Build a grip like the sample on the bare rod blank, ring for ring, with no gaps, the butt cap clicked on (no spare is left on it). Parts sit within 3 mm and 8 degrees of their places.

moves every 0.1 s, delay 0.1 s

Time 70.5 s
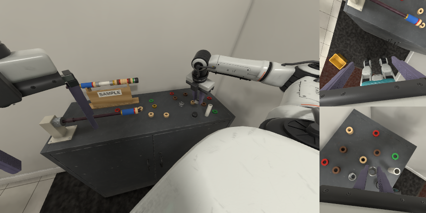C540 R546598373514597520559508420029e599537320 L443554280500600500572500570128e402500219 E456540

R432495477485508529500
R431496477484508530500
R431496477484509531500
R431497477484509531500
R431498477483509532500
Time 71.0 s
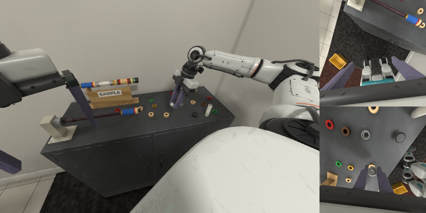C540 R508596360462592493540510409029e596538323 L443554280500600500572500570128e402500219 E456540

R431498478483510533500
R435498481483510533500
R449498486487508525500
R467499493492506516500
R484500497497503508500
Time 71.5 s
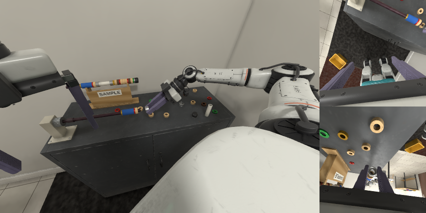C540 R478594351422559481524500403029e594540325 L443554280500600500572500570128e402500219 E456540

R495501500
hold
hold
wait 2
R498500500
R494501499
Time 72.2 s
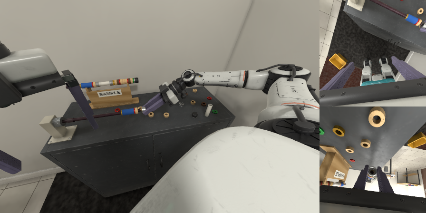C540 R476595351420558482523500403029e593541325 L443554280500600500572500570128e402500219 E456540

R492501498
R493500498
R490499497
R485500496
R482502495
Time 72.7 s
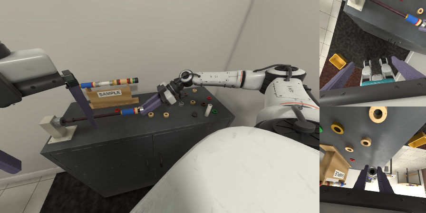C540 R472594350420557482522501403029e590542327 L443554280500600500572500570128e401500219 E456540

R486501496
R493501498
R497501499
hold
hold
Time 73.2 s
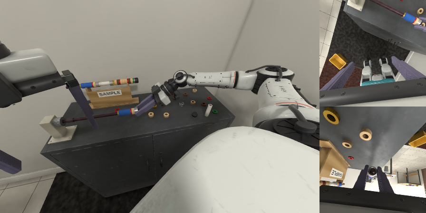C540 R467594349420557482523501403029e588543329 L443554280500600500572500570128e402500219 E456540

R501501499499500500518
hold
hold
hold
hold
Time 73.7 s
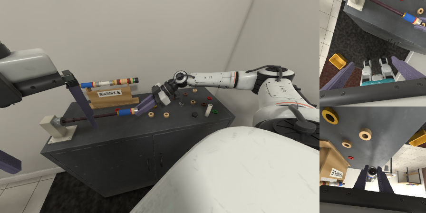C540 R467595348420557481522500403033e588543329 L443554280500600500572500570128e402500219 E456540

hold
R502499501501500499500
R512493502504498495500
R527487502508495489500
R545486501512491482500
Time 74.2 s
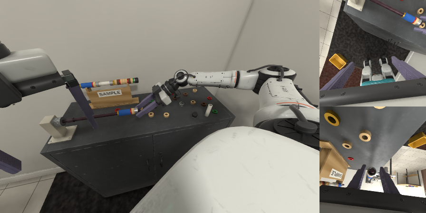C540 R471593349424562482525503403047e590541327 L443554280500600500572500570128e402500219 E456540

R558488502515489477491
R565490502516489475500
R567492502516489475500
R568494503516488475500
R568495504516488475500
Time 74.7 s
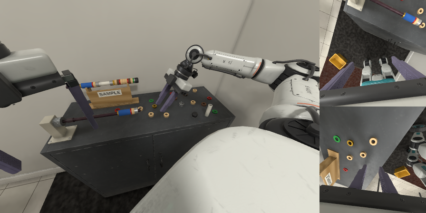C540 R504587350460591493547514413038e598537320 L443554280500600500572500570128e402500219 E456540

R568496505516489475500
R569498506516489475500
R569500509515489475500e516498481
R568501511515489475500e517498477
R566504516516488474500e519495473
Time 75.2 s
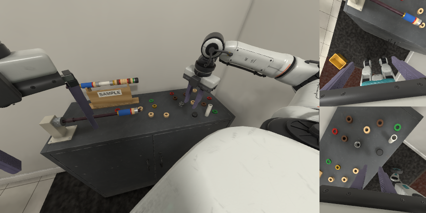C540 R542586354503598520570512429038e608535309 L443554280500600500572500570128e402500219 E456540

R562506519515489475500e516492473
R546507520511492482500e510493480
R528507517507495489500
R513505510503497494500
R503501503501499498500
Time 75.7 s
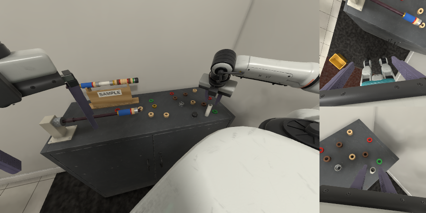C540 R567589363529586542582500442038e613532299 L443554280500600500572500570128e402500219 E456540

R500500500
R500500500
R500503500
R499517500
R499531500
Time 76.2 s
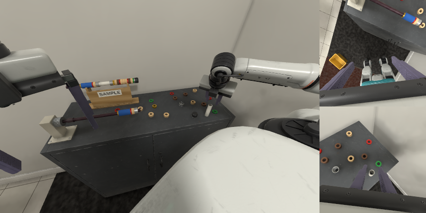C540 R567592363530586542582500443038e613531300 L443554280500600500572500570128e402500219 E456540

R499536500
R500535500
R500525500
R500513500500500501462
R500505500
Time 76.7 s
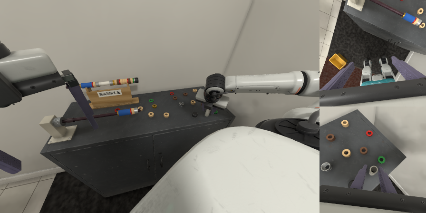C540 R567607363530586542582500443038e612530302 L443554280500600500572500570128e402500219 E456540

R500501499500500500500
R500500500
hold
R500500500
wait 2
R493489499496502505500
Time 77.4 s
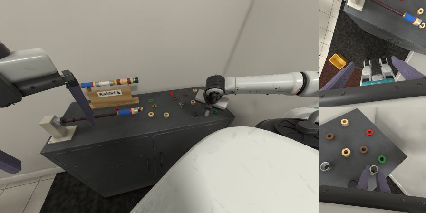C540 R567607363530586542582500443020e611530302 L443554280500600500572500570128e402500219 E456540

R483478498492505512500
R466476496486509521500e498512506
R448480493481512528500
R436485492479513531500
R430490491479513531500
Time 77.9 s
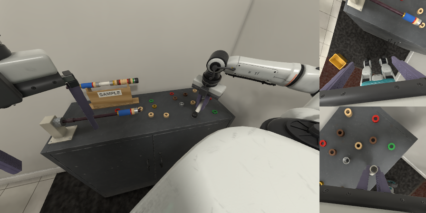C540 R545597361495599513567513427020e609535308 L443555280500600500572500570128e401500219 E456540

R428494491479513531500
R428497490480513531500
R429499490480513530500
R429500490481513530500
R430501490481513529500
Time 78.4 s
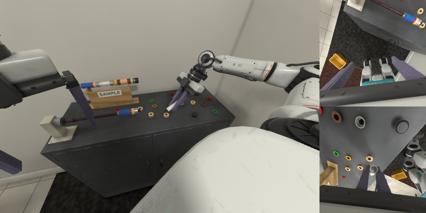C540 R505595355441580485539511409020e601537317 L443555280500600500572500570128e401500219 E456540

R434502490482512528500
R449502492486510521500
R467503494492507513500
R484502496496503506500
R496502498499501502500
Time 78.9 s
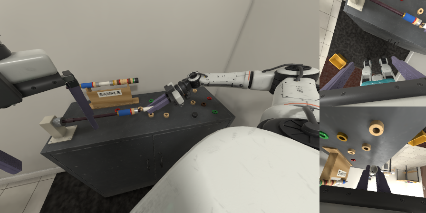C540 R481595352417552480523500403020e596540323 L443555280500600500572500570128e402500219 E456540

hold
hold
R497500499
R493500498
R492500497
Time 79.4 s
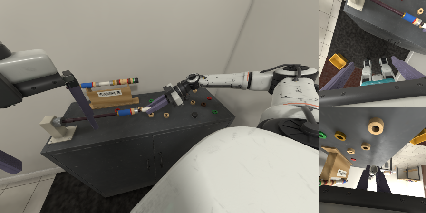C540 R479595351416551481523500403020e595540323 L443555280500600500572500570128e401500219 E456540

R492500497
R486500497
R478501494
R475501494
R477501493
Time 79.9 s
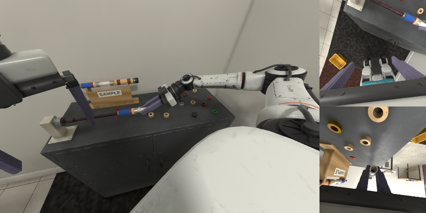C540 R471595349416551481522500403020e591541327 L443555280500600500572500570128e402500219 E456540

R476501494
R476501494
R476501494
R478501494e485498510
R486501496e490498506
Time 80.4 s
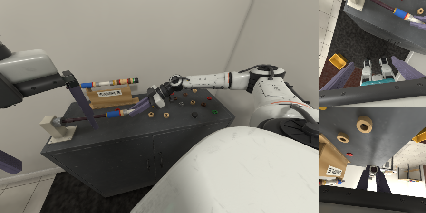C540 R458595346416551481522500403020e582542333 L443555280500600500572500570128e401500219 E456540

hold
hold
hold
R501501499500500500518
hold
hold
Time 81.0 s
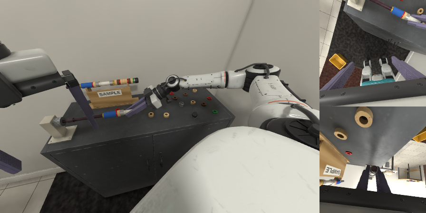C540 R456595346416551481522500402022e581542333 L443555280500600500572500570128e402500219 E456540

hold
R502491501500500500509
R504477502
R511463502502498497500
R521454503506496490500
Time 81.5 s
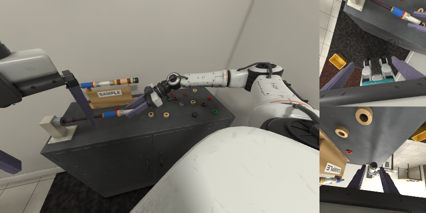C540 R458588346417552481523500403047e584540332 L443555280500600500572500570128e402500219 E456540

R532460505512494482500
R540476507518491474500
R546494510521490469500
R548507514522490467500
R549516516522489466500
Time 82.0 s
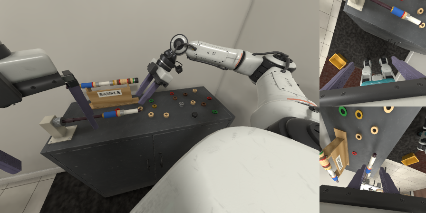C540 R478575350449586492540515410047e582533333 L443555280500600500572500570128e402500219 E456540

R549523518522489466500e482489508
R550528521522489466500e486491506
R552531525522488466500
R553533529521489467500
R552533533520490469500
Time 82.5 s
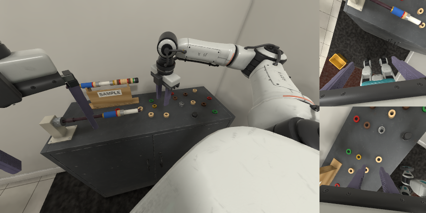C540 R506589362507596527568516428047e576531336 L443554280500600500572500570128e402500219 E456540

R549530537519490472500
R547527541517491475500
R539521538512493480500
R528513530507496488500
R516507519504498494500
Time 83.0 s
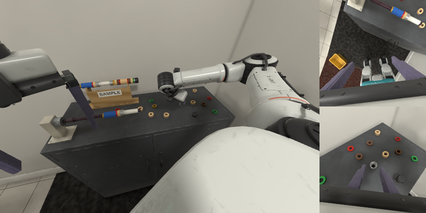C540 R530602382539573556581501442047e577537335 L443554280500600500572500570128e401500219 E456540

R507504508
hold
hold
R500512500e496500501
R500522500e494501503
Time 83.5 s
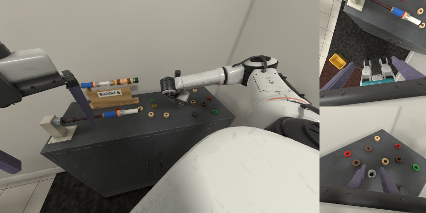C540 R533604386541570558582500442047e577537336 L443554280500600500572500570128e402500219 E456540

R499519500
R499511499500500500460
R500505499500500500460
R500502500500500500460
hold
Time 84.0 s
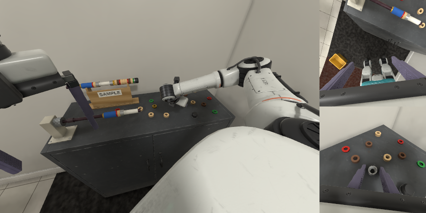C540 R533612385541570558582500442047e575538337 L443555280500600500572500570128e401500219 E456540

R500500500499500500461
hold
hold
hold
R497490498497496496500
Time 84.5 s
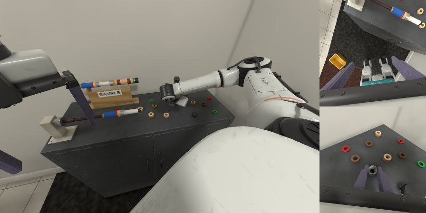C540 R533612385541571558582500442029e575538337 L443555280500600500572500570128e401500219 E456540

R492479495493490492500
R484475490487484486500
R477477485483479480500
R471480482481477477500
R468483480481477477500e459484510
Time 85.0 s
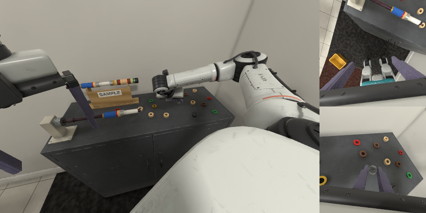C540 R523600379544572553590463476029e566533340 L443555280500600500572500570128e401500219 E456540

R466487479481477478500e456483508
R465489478481476478500e454481505
R464491477480476478500e449474500
R465492478480477478500e448477496
R464493478481477478500e450485493
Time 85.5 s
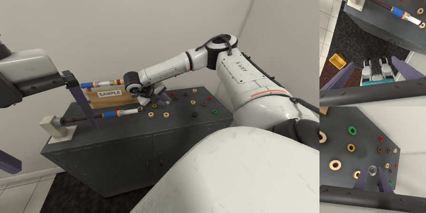C540 R503594367552570548563430533029e539521341 L443555280500600500572500570128e402500219 E456540

R465496478481476478500e449487489
R465497479480476478500e451490486
R465498479480477479500e452491482
R467501481481477479500e455497481
R469502483482477479500e461504482
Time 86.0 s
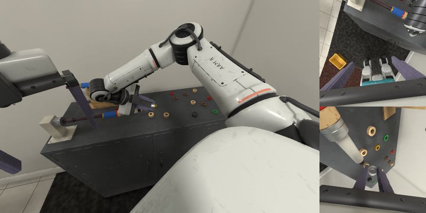C540 R484592355560564548507436576029e511517333 L443554280500600500572500570128e402500219 E456540

R477504488485482484500
R485505493490488490500
R493503497495494495500
hold
hold
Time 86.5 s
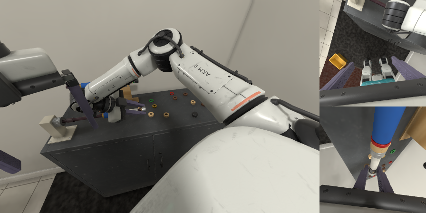C540 R477594351561561550481450584029e502519328 L443554280500600500572500570128e402500219 E456540

hold
hold
R497501499
R494501499
R493500498
R492500498
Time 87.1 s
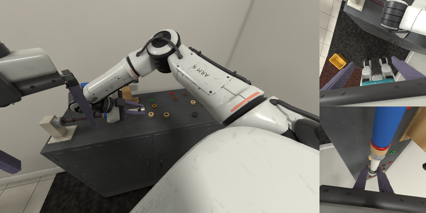C540 R475594351561561550481450584029e500520327 L443554280500600500572500570128e402500219 E456540

R490500498
R487500498
R486500497500499500500
R486500496
R492500498
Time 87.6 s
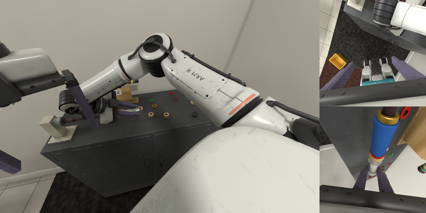C540 R468594350561561550481450584029e495522324 L443554280500600500572500570128e402500219 E456540

hold
hold
hold
R500500500500500500518
hold
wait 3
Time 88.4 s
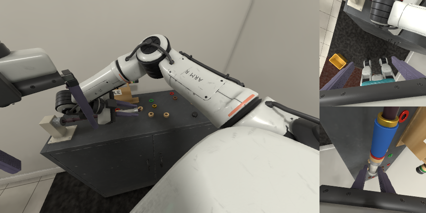C540 R467594349561561551480450584047e495522324 L443554280500600500572500570128e402500219 E456540

hold
R502495497500502504500e504490501
R507485491501505510500e514473503
R516482489503510518500e533466512
R526487491504515528500e557469523
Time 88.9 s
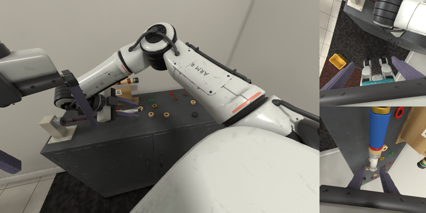C540 R471589346555569548495446584047e502513326 L443555280500600500572500570128e402500219 E456540

R532496498505518534497
R533505505505519536500
R531512512504520536500
R528517519504519536500
R523521528505519536500
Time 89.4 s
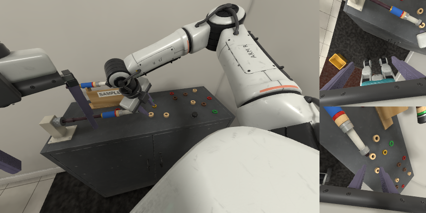C540 R488592351515589543558457569044e548511338 L443554280500600500572500570128e402500219 E456540

R517523537505519536500
R508524547504517533500e565547491
R497522556504515528500e543540491
R492517554504511520500e519525495
R489511541503506511500
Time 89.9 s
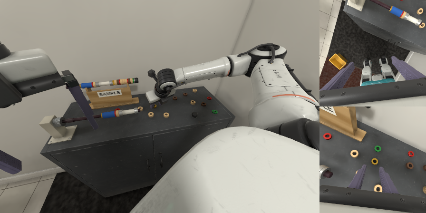C540 R490603376478584550590497544044e577530335 L443554280500600500571500570128e401500219 E456540

R491505524501502505500
R495501510
R499500502501500500500
R500500500
hold
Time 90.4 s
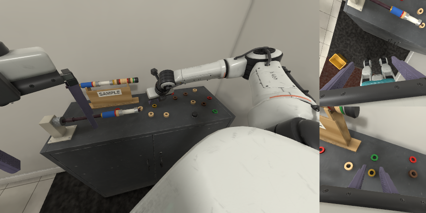C540 R488605382476582552591500542044e576531336 L443554280500600500572500570128e402499219 E456540

R499505500
R499513500
R500516500
R500513500
R500508500500500500460
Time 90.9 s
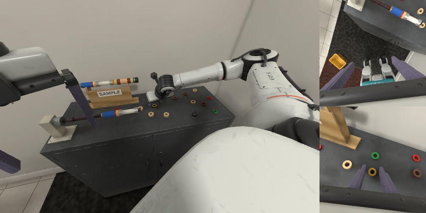C540 R488610382476582552591500542044e575532336 L443554280500600500572500570128e402499219 E456540

R500504499500500500460
R500501500500500500460
hold
R502501501500500500473
R501501500
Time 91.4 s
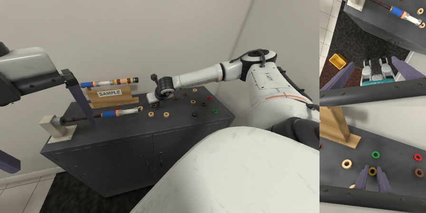C540 R488611382475582552591500542027e575533336 L443554280500600500572500570128e402499219 E456540

hold
hold
R500490498495504503500
R499479494489509507500
R497473489482515512500
R496475484476520515500
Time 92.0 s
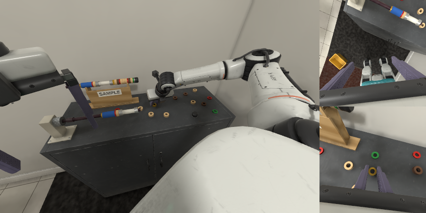C540 R487605380474585545594512533027e577532335 L443554280500600500572500570128e402499219 E456540

R495479480473521517500e509496495
R494483478473522518500
R494487478473522518500
R494490477473522518500
R493492477473522518500
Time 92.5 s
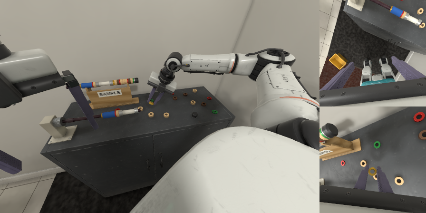C540 R485596369456589514586546478027e585533331 L443555280500600500572500570128e402500219 E456540

R492493477473522518500
R492495477473522518500
R492497478473521518500
R491500479474521518500
R490502481475521517500
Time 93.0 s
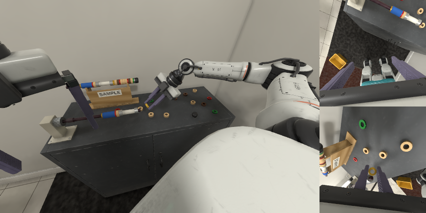C540 R480593357430571496548543423027e595539324 L443555280500600500572500570128e401500219 E456540

R491504486480516514500
R493504492487511509500
R496503497493505504500
R499501499
hold
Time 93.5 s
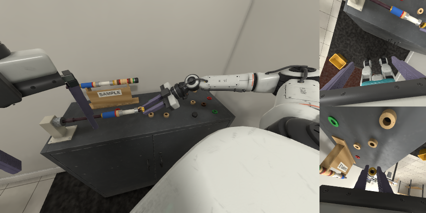C540 R476594351417555496521526406027e598540321 L443555280500600500572500570128e402500219 E456540

hold
R497500499
R493500498
R492500498
R492500498
